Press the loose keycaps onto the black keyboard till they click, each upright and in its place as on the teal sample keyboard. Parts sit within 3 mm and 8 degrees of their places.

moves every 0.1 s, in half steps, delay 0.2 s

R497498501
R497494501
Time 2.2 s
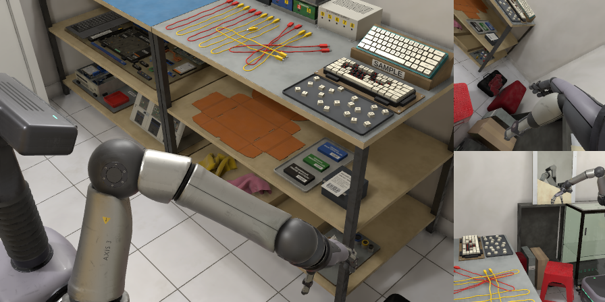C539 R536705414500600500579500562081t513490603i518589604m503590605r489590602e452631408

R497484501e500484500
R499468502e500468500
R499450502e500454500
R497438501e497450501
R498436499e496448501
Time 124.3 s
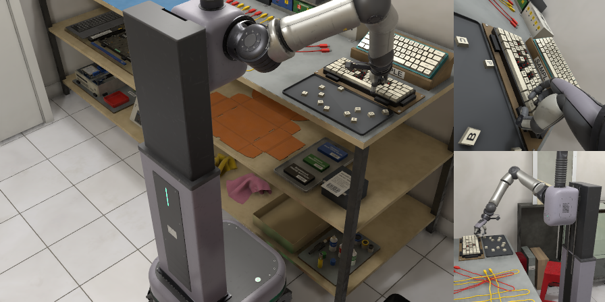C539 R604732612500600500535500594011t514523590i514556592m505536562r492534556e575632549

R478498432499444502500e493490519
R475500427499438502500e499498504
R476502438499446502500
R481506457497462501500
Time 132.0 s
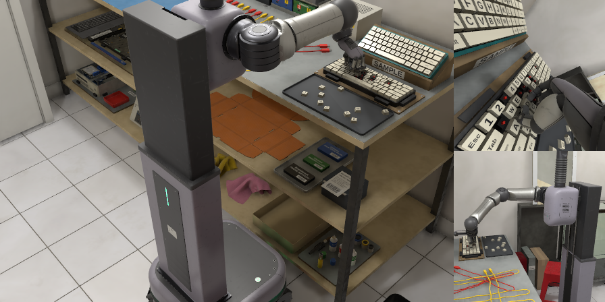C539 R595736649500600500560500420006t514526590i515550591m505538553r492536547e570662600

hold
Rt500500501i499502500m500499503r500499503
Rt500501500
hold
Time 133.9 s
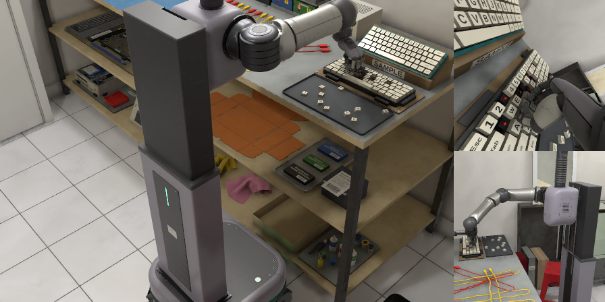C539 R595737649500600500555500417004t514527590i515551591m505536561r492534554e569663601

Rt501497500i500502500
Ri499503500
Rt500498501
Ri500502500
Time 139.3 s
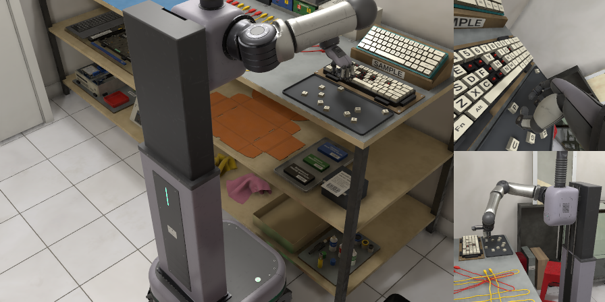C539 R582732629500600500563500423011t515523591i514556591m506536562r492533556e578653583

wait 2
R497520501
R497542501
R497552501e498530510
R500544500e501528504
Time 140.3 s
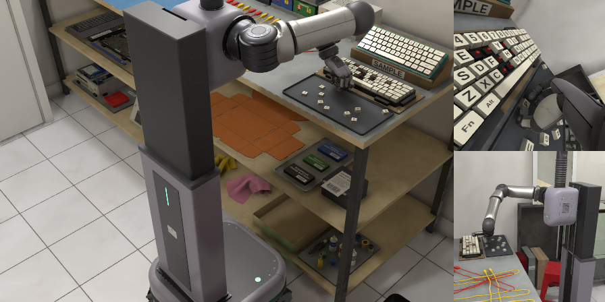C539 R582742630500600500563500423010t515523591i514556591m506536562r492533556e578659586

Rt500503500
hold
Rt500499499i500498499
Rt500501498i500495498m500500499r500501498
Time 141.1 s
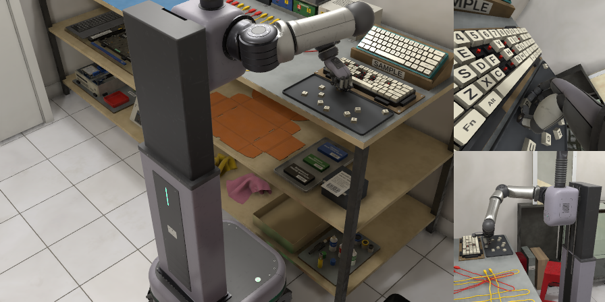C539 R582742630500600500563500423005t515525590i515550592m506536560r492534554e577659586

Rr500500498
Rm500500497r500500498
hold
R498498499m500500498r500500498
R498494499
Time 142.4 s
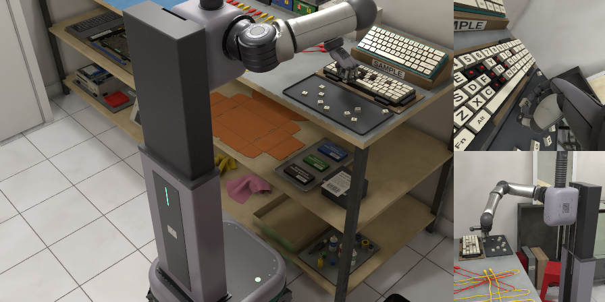C539 R587733629500600500563500423006t515526590i515550592m506537553r492535548e578654583

R624498494500502500500e503516497
R610498495
R589500494501502498500
R561502496
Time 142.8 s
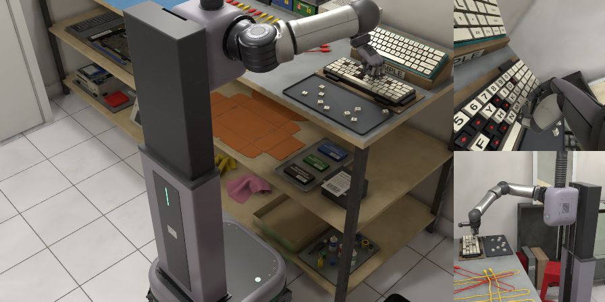C539 R608731628500600500562500422006t515526590i515550592m506537553r492536547e579655580

R537506498
R515506499
R504504501
hold
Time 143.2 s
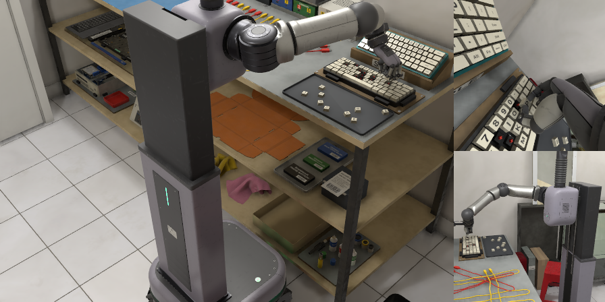C539 R619732628500600500561500421006t515526590i515550592m506537553r492536547e579658582

hold
hold
R498506499
R496514499500498500500
R496518499
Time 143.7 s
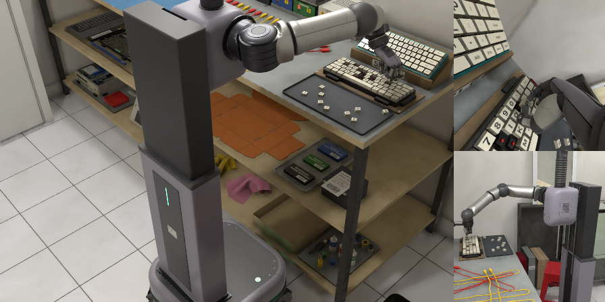C539 R620733628500600500562500421006t515526590i515550592m506537553r492536547e579658582

R496514501
R497508501
R497504501t500505498i501495498
Rt500502499i500498499
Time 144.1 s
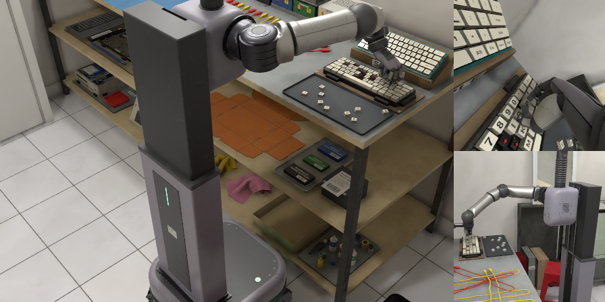C539 R620736628500600500562500422006t515526590i515550592m506537553r492536547e579659583

Rt500499500i500501500
Rt500498500i500502500
Rt500497500i500503500
hold
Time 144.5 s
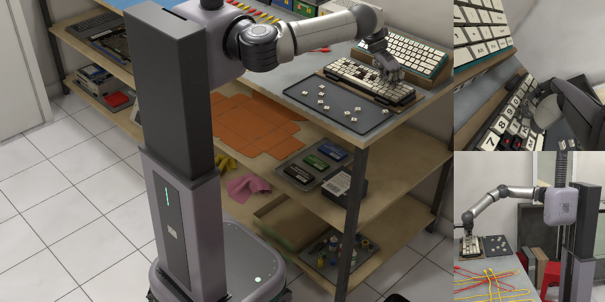C539 R620736628500600500562500422006t515525590i515550592m506537553r492536547e579660583

Rt500499500
Rt500501500
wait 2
R497492501i500501500m500499503r500499502
R495486502t500504500i500496500m500499509r500498508
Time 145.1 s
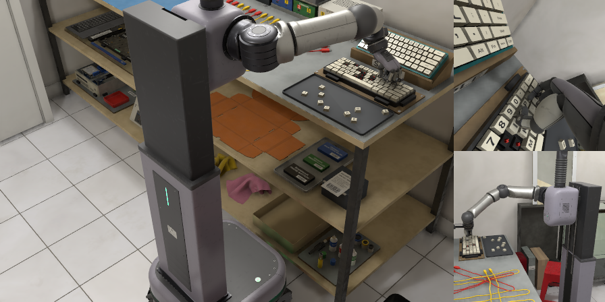C539 R620736628500600500562500422009t515524590i515553592m506537553r492536547e579660583

R495486502t499505500i500495500
hold
Rt500503500i501497500
Ri500498500
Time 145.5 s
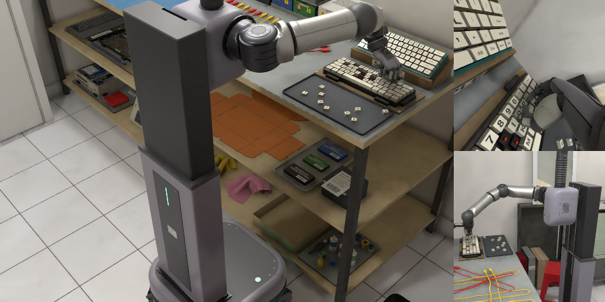C539 R619735628500600500562500422003t514527590i515550592m506536561r492534554e579659583

Rt500502500
Rt500499500
Rt500500499i500498499m500500499r500500499
Rt500502500i500499500m499500501r500500501
Rt500502499i500498499m499500500r500500499
Rt500501500m500500499
Rt500501500i500501500m500500501r500500501
R498500499m500500501r500500501
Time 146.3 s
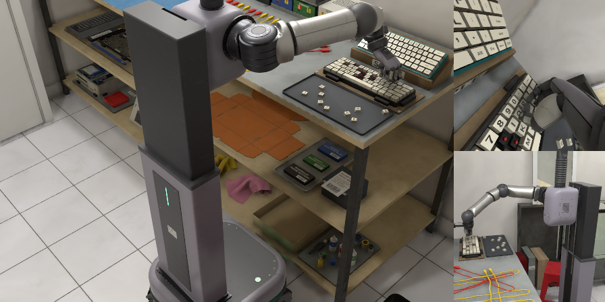C539 R619735628500600500562500422000t514531590i516546591m505536561r492534554e579659583

hold
R498502499
hold
R497502501
R497506501
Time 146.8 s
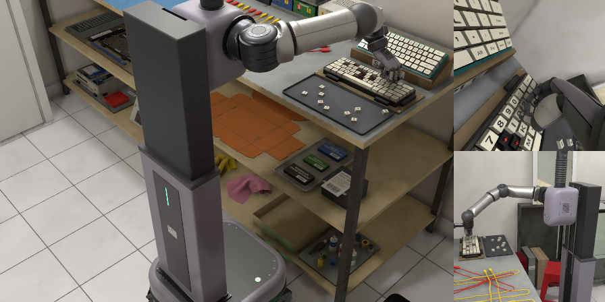C539 R619735628500600500562500422000t515531590i516548591m505536562r492534556e579659583

R497512501
R496518501
R496524501
R496530501
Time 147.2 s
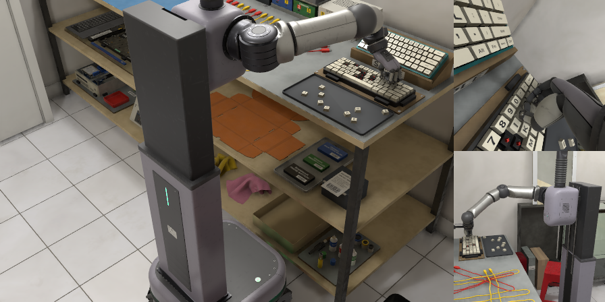C539 R619737628500600500562500422000t514532590i516547591m505536562r492534556e579660583

R496534501i500499501m500500499r500500499
Rm500500498r500500498
R497532501
Rm500500498r500500498
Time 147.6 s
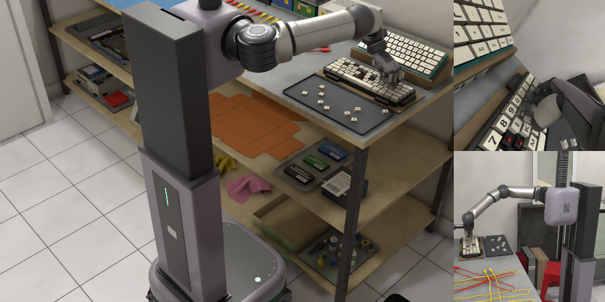C539 R619737628502600501562500422000t514532588i516548589m505536562r492534555e578661584

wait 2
R497514501i499500502e503512499
R497498501t500496503i499503503m500500501r500500501
R497484501t500493503i499507503m500500502r500500502
R494472498499502502500t500491502i499508502r500500503
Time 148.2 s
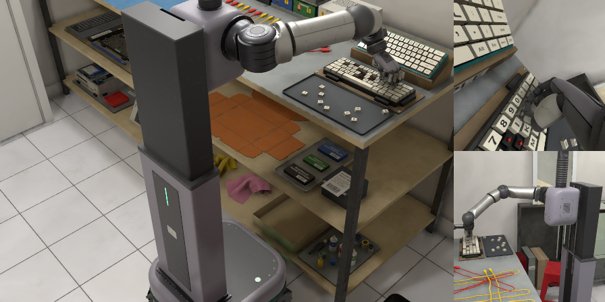C539 R619737628501600501562500422000t514532588i516548589m505536560r492534553e578661584

R480464480499512502500t500492501i499508501m500500502r500500502
R462466459500528500500t500496500i499503500
R439480429500546500500t500499500e515480442
R421490408498560499500e516488425
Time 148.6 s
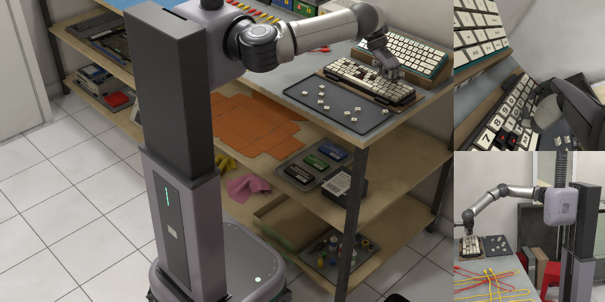C539 R618733627500600500559500419010t514523590i515556591m505536562r492534556e579658582

R408496395497568501500
R404500400499566502500
R413508435497546508500e493446483
R445506459498530506500e467390550
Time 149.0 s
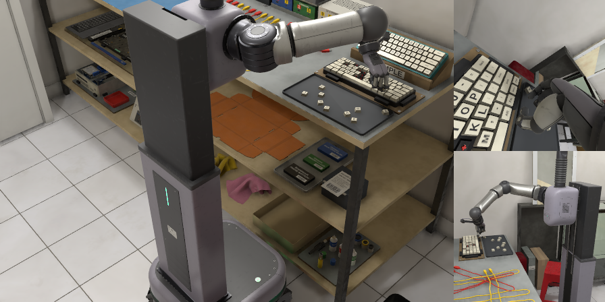C539 R604732610500600500527500404011t514523590i514556591m505536563r492534556e582655570

R481494470498522499500e455378571
R500486470500522494500e466416541
R495488473499518496500e484462509
R487496476500514500500e490478505
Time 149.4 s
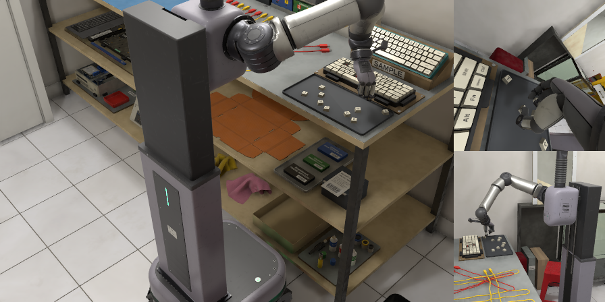C539 R596732602499600500508500400011t514523590i514556591m505536563r492534556e578641572

R483500481500510500500e486478514
R483498483500510500500e482474519
R482498485498512499500e482474519
R483498483500512500500e483476517
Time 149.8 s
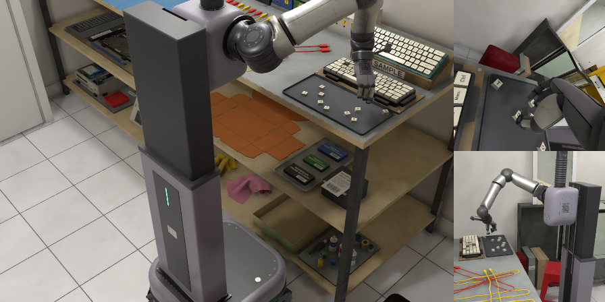C539 R594732598500600501499501400011t514523590i514556591m505536563r492534556e575635574

R485498482500512500500e483478517
R483498481500512500500e484480515
R471498468500522500500e475472521
R458498453500532500500e467464526
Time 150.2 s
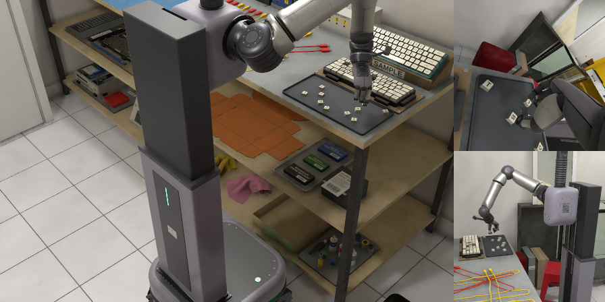C539 R592731595500600500492500400011t514523590i514556591m505536563r492534556e572630577

R458500453498532499500e470468523
R468502465498524499500e481482518
R482504481e488494515
R492504493e491498514
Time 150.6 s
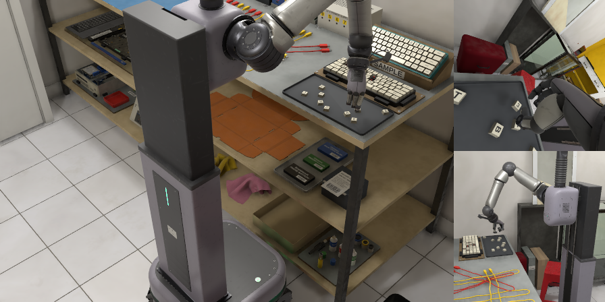C539 R586732587500600500475500403011t514523590i514556591m505536563r492534556e567625581

R496502499e494500511
Re498500506
hold
hold
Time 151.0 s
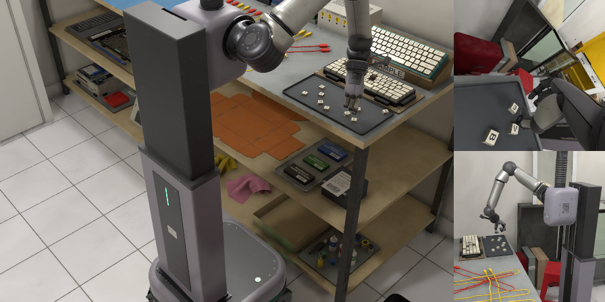C539 R584732586500600500472500404011t514523590i514556591m505536563r492534556e565624584

hold
R497522501e501514520
R497542501e502530537
R497550501e500536547
R499542502e495530543
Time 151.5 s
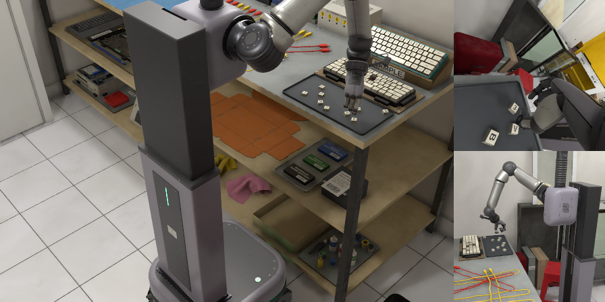C539 R584733586500600500472500404011t514523590i514556591m505536563r492534556e565624585

R497528501e494520534
R497516501t500504500i500496500e494512523
Rt500505500i500495500e496506511
hold
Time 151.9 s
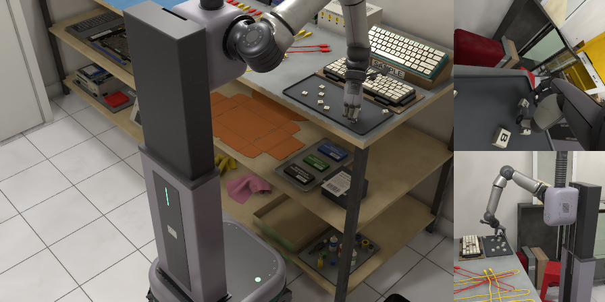C539 R584741586500600500472500404011t514523590i514556591m505536563r492534556e565630592

Ri500497500
R498498499t500497500i500499500
Rt501500498i501497498m500500499r500500499
Rt501503497i501495497m500500497r500500497
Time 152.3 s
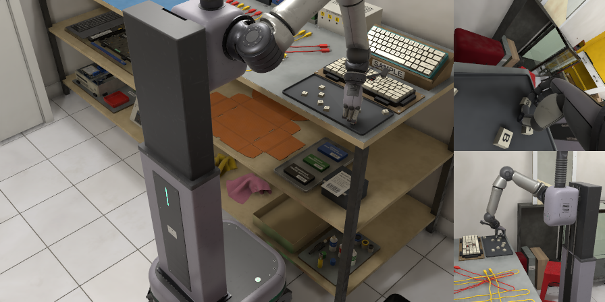C539 R584742586500600500472500404005t514527591i515552592m505536563r492534556e564631594

Rt501506497i501493497
Ri501494498m500500497
Rm500500497r500500498
Rt500506498r500500498
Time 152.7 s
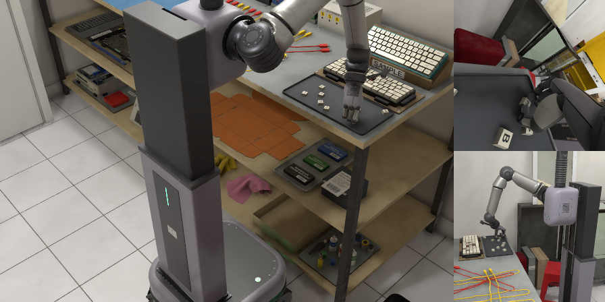C539 R584742586500600500472500404005t515526590i515551591m505536560r492534553e564631594

Rm500500497r500500498
Rr500500498
hold
Rm500500498r500500498
R497496501e496498505
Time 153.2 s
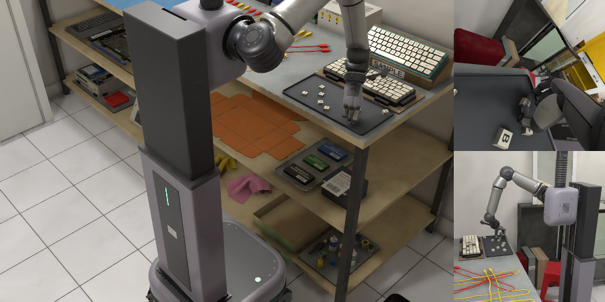C539 R584742586500600500472500404005t515526590i515550591m505536556r492534550e564631594

R497490501e488492509
R498476499503500499500t500507498i501493497m500501498r500501499e479480511
R499462504503498499500e469470514
R503448520500482500500e452464527
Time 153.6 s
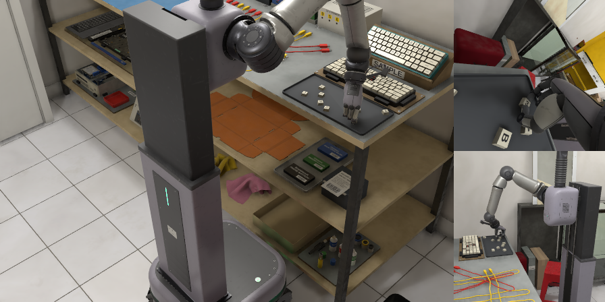C539 R584741586500600500472500404005t515526590i515550591m505536554r492534549e564630594

R508444543500458500500e434466542
R515458571500428500500t501507497r500501499
R519478594500406500500e437490550
R523492608498394499500e448502543
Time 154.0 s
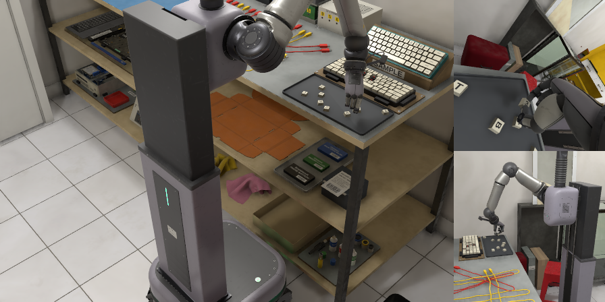C539 R585733590500600501487501401005t514526591i515550592m505537553r492535548e556625599

R525498613500390500500e455504537
R525498613500390500500e470502523
R526498611501388498500e488500509
R524498611501388498500e503500499
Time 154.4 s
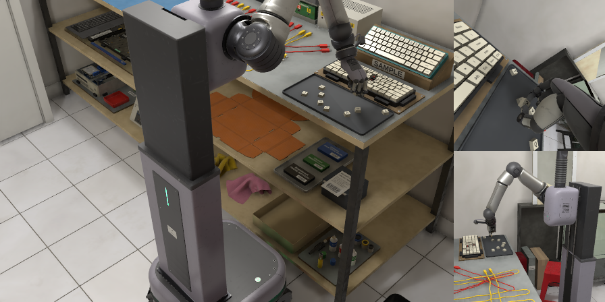C539 R589731609499600500549500413005t515526591i515550592m505537553r492536547e546624606

R524500611502388501500e513502492
R524500611502390501500e518504492
R526500611502390501500e526510488
R526498611503388499500e526514492
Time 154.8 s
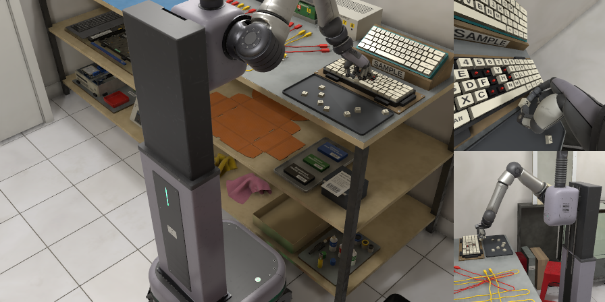C539 R594731629500600500593500464005t515526591i515550592m505537553r492536547e545624607

R524498609503390499500
R523498595502402501500
R518500579500420500500
R514502554500444500500
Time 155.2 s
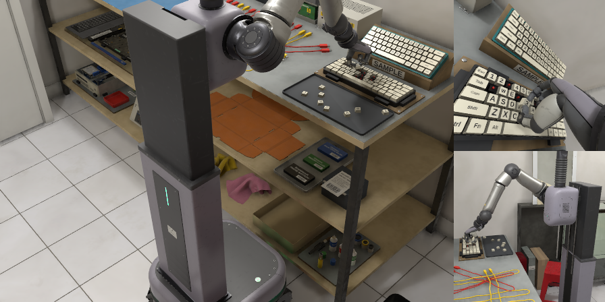C539 R598731649500600500595500531005t515526591i515550592m505537553r492536547e549626606

R509506533503466499500
R505506517
hold
hold
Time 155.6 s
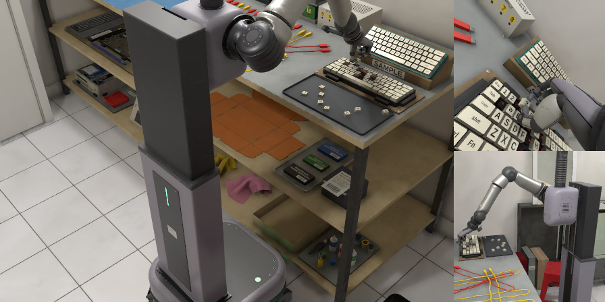C539 R600732658500600500580500561005t515526591i515550592m505537553r492536547e553630606

R498498499500500500500
hold
hold
hold
R498508499
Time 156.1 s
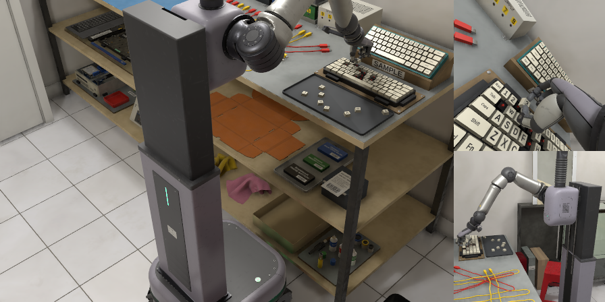C539 R601733659500600501579500561005t515526591i515550592m505537553r492536547e555631605

R498516499
R498520499
R498514499500498500500
R498508499
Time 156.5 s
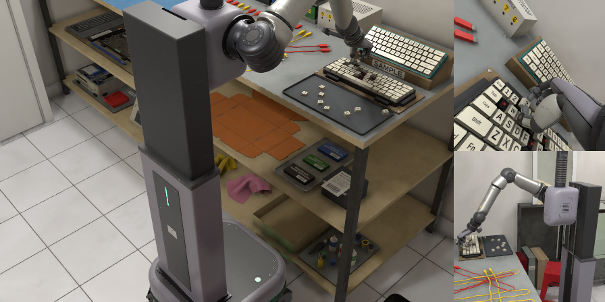C539 R601735658500600500579500561005t515526591i515550592m505537553r492536547e556632604

R498504499t501506498i501495498
R498502499t500502499i500498499
Rt500499500i500501500
Rt500497500i500502500
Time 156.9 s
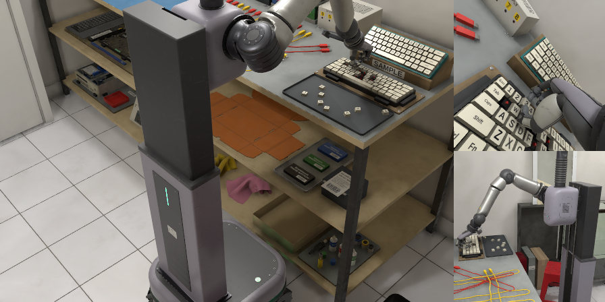C539 R601736658500600500579500562005t515526591i515550592m505537553r492536547e558634603

Rt500496500i500503500
Rt500498500i500504500m500499503r500499503
Rm500499506r500499504
Rt500501500r500499504
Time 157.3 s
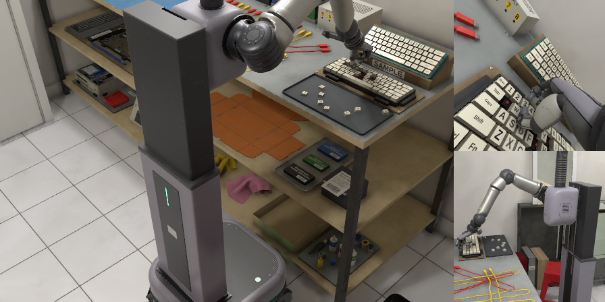C539 R601737658500600500579500562009t515523591i515552592m505537553r492536547e559634603

Rm500500504r500499503
Rm500500503r500499503
Rm500500503r500500503
Rr500500503
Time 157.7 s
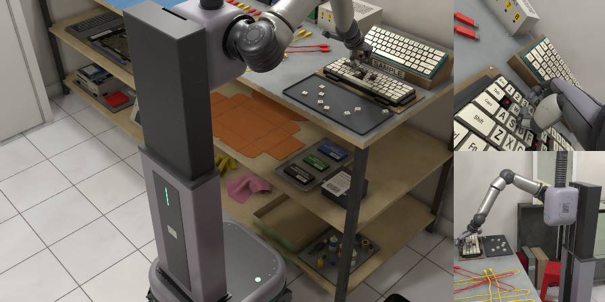C539 R601737658500600500579500562009t515524591i515555592m505536559r492534552e559634603

hold
Rm500500501
R497498501500502500500t500499500i499501500
R496498501498510499500
R496498501498518499500t500504500i500496500
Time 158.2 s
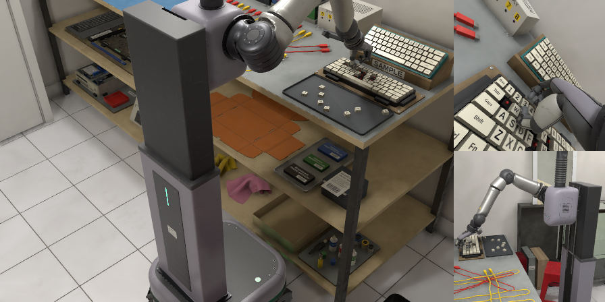C539 R601736658500600500579500562009t515524591i515555592m505536562r492534555e559634603

Rt500503499i500497499
Rt500503500i501497500
Rt500501499i500498499
Rt500503499i501496499m500500498r500500498
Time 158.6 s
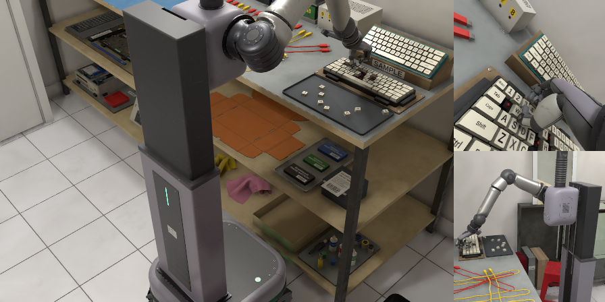C539 R600736659500600500583500556006t515526590i515553592m505536562r492534555e555634607

Rt500498500i500499500m500501500r500500501
Rt500499500i500499500r500500501
Rt500498500i500501500m500500501r500500501
Rt500498500i500503500m500500501
Ri499504500
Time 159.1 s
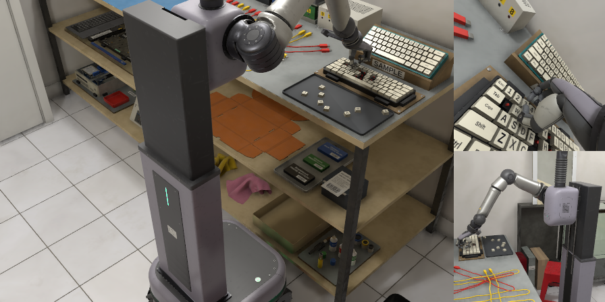C539 R600736658500600500583500555005t515526590i515550591m505537561r492534555e555634607

Rt500498501
hold
hold
hold
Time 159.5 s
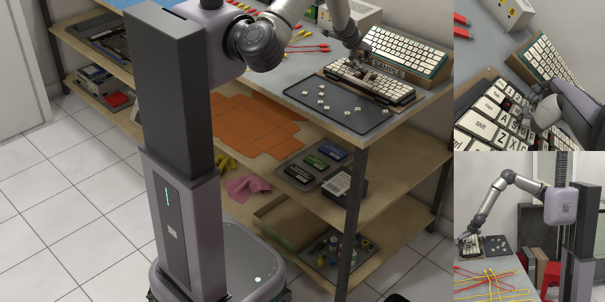C539 R600736658500600500583500555009t515524590i515554591m505537562r492534555e555634607

R497500501501508498500t500499500i500501500
R497500501500514500500t500504500i500497500
R497500501500514500500t500503499i500498499
Rt500505499i500496499m500500497r500500497
Ri500497499
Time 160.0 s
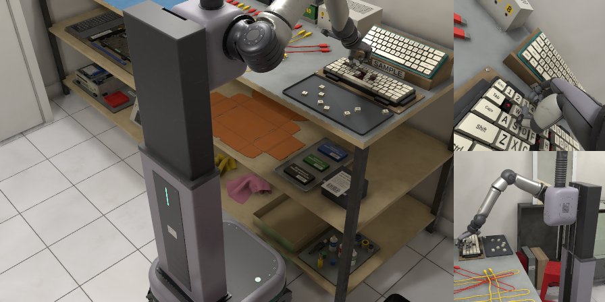C539 R600737658500600500586500551008t514525590i515554591m505537562r492534555e554634608

hold
Rt500503499m500500497r500500498
R500498500i500499500m500500498r500500498
Rt500501499i500501500m500500499r500500499
Rt500499500i500503501m500500502r500500502
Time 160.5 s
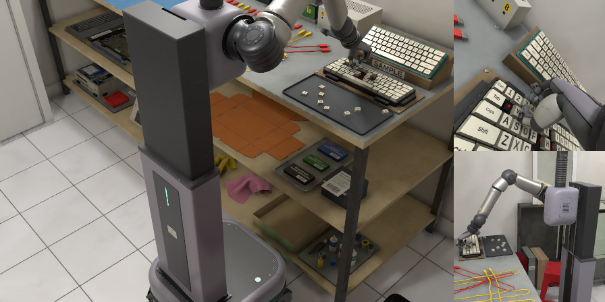C539 R600737659500600500587500549004t515527590i515551590m505537559r492534552e552634609

Rt500497500i499504501m500501503r500500504
Rm500500504
Rt500497500
Rt500499500i500501500
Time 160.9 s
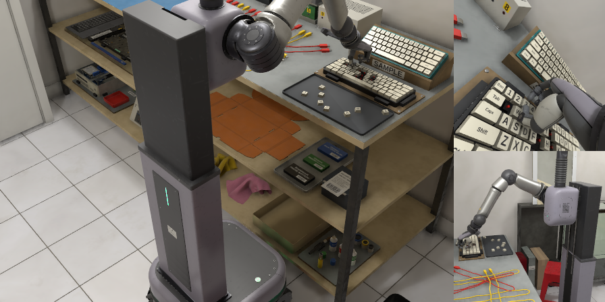C539 R600737659500600500587500549006t514526590i515553591m505537559r492534553e552634609

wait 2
R496492499
R495486496502498501500t500504500i500496500
R495486496i500495500
Rt500504500
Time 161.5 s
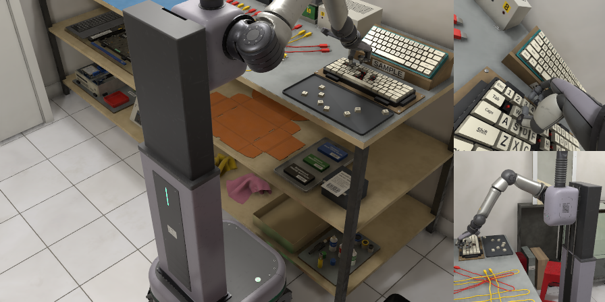C539 R600736659500600500587500549009t514524590i515555591m505537562r492534555e552634609

R498496499i500495500
Ri500497500
Rt500501500
Rt500502500i500499500
